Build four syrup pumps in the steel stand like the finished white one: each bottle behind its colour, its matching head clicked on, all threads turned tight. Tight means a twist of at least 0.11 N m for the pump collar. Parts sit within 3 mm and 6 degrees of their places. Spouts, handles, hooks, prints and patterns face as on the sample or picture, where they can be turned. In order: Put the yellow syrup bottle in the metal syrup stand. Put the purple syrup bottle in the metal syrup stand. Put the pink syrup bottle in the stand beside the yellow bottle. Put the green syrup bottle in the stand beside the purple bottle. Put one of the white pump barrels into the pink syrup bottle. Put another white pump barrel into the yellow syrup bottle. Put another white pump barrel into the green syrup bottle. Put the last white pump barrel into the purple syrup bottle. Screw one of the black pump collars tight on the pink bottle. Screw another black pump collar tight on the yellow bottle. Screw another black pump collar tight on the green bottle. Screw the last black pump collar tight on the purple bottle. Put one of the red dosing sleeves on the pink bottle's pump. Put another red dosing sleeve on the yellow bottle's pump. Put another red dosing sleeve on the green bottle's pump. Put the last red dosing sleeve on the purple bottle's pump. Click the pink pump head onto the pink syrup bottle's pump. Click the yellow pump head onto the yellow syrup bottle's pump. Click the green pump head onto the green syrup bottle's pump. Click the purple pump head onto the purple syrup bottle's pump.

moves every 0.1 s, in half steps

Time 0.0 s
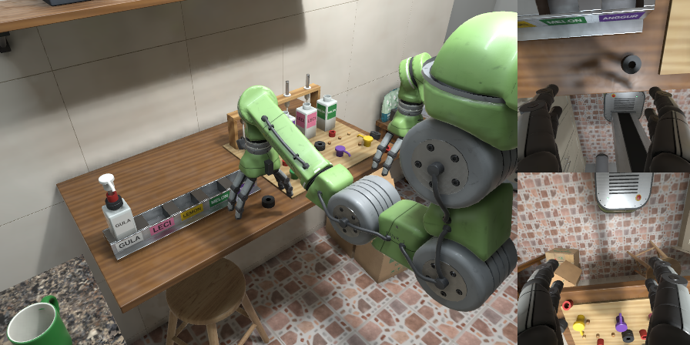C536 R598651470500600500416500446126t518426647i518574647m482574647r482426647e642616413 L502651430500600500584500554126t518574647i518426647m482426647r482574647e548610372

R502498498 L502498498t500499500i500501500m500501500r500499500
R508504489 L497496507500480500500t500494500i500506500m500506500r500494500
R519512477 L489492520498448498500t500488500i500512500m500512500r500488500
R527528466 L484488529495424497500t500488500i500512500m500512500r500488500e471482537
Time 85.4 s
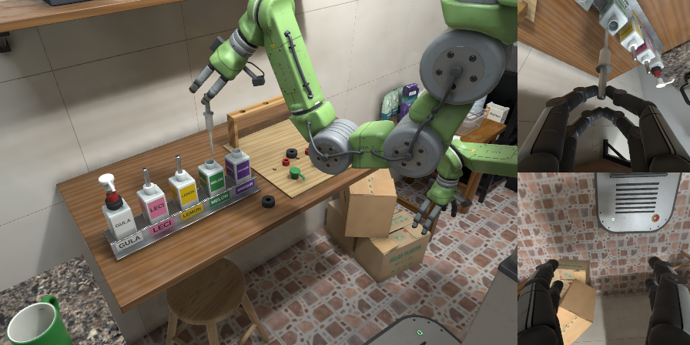C536 R643720483500600500416500446126t518426647i518574647m482574647r482426647e683621428 L468592455433573514480500402006t518508646i518486646m482494645r482504646e544610423

L491506477
hold
hold
L504496499
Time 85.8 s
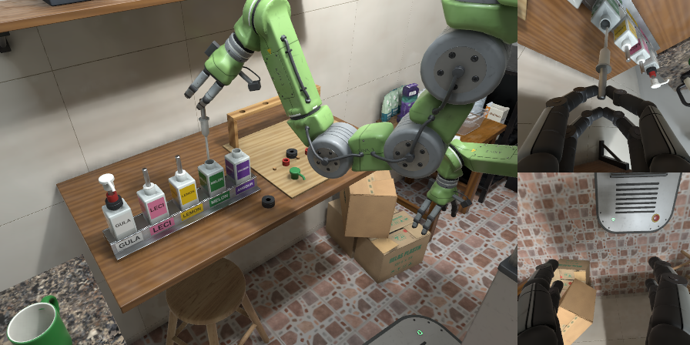C536 R643720483500600500416500446126t518426647i518574647m482574647r482426647e683621428 L466593452433573513481500402006t518508646i518486646m482494645r482504646e544611421

L504498497502500500500
L503502493506500501500
L503506492510500501500
L503504493508500499500
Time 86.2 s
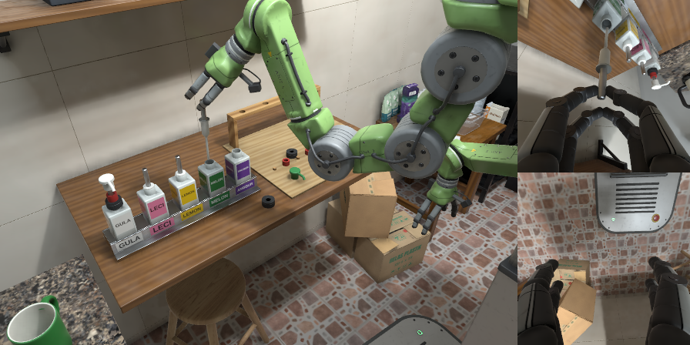C536 R643720483500600500416500446126t518426647i518574647m482574647r482426647e683621428 L466593451433572516481504402006t518508646i518486646m482494645r482504646e544613420

L504504497504500499500
L502516500
L502530500
L502538498
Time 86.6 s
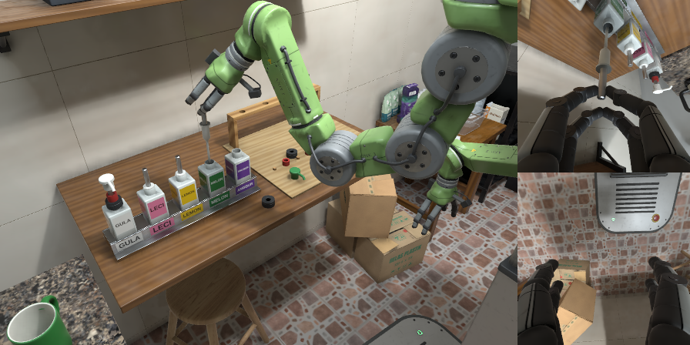C536 R643720483500600500416500446126t518426647i518574647m482574647r482426647e683621428 L466597451433572517481505402006t518508646i518486646m482494645r482504646e545615419

L504542497
L504550497
L504558499
L502562500
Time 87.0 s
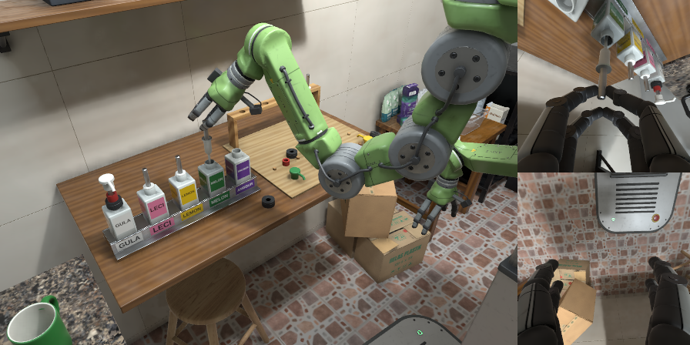C536 R643720483500600500416500446126t518426647i518574647m482574647r482426647e683621428 L466608451433572517481505402006t518508646i518486646m482494645r482504646e550622416

L502560500
L502554498
L504546497
L504532497
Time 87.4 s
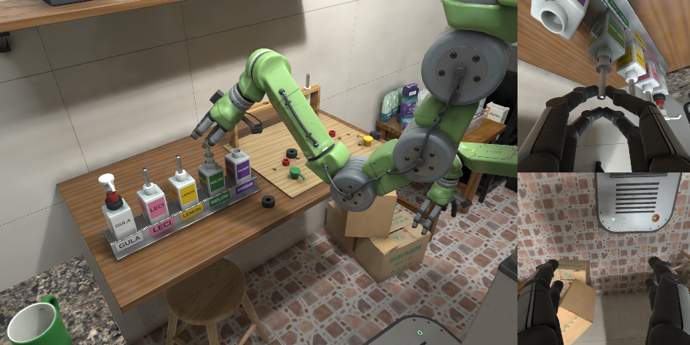C536 R643720483500600500416500446126t518426647i518574647m482574647r482426647e683621428 L466620451433572517481505402006t518508646i518486646m482494645r482504646e556628412

L504520499
L502510500
Lt500488494i500518492m500515492r500484491
Lt500496499i500506498m500505498r500494498
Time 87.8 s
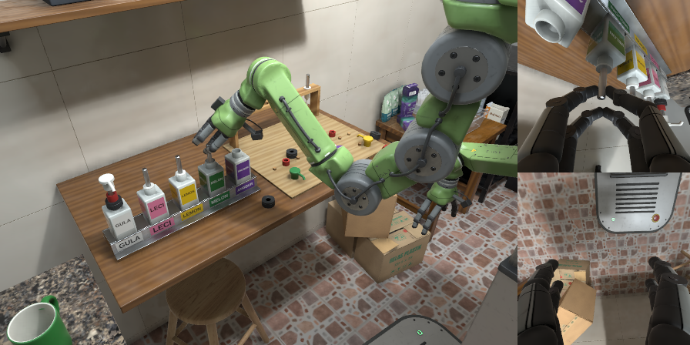C536 R643720483500600500416500446126t518426647i518574647m482574647r482426647e683621428 L466623451433572517481505402006t518508646i518486646m482494645r482504646e558629411

Lt500501500i500499500m500499500r500501500
Lt500501500i500499500m500499500
Lt500502500i500499500m500499500r500502500
Lt500502500i500498500m500498500r500502500
Lt500506500i500495500m500494500r500507500
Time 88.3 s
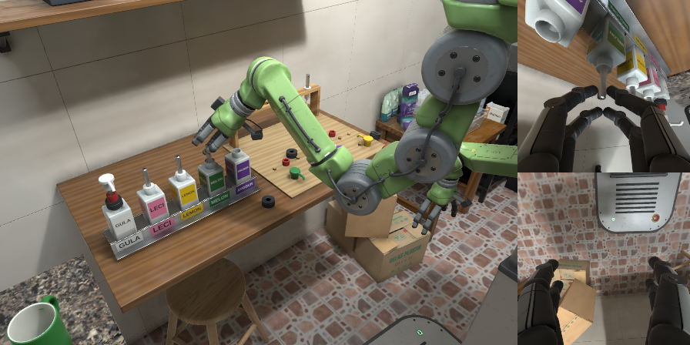C536 R643720483500600500416500446126t518426647i518574647m482574647r482426647e683621428 L466623451433572517481505402012t518511647i518483647m482491646r482507646e558629411

Lt500510500i500491500m500489500r500513500
Lt500508500i500494500
Li500498500
Li500502500
